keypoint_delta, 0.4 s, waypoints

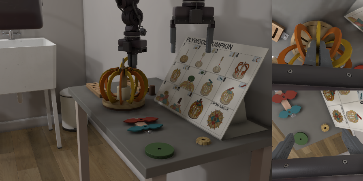R 162 124 885, -1 100 0, 100 1 7, 95. L -14 251 1194, 0 100 0, 82 0 -58, 5. Base. Camera 1146, 0 28 96, 100 0 0

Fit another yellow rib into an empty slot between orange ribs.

R500500500500500500500500500 L500500500510500493490500507 B500500500
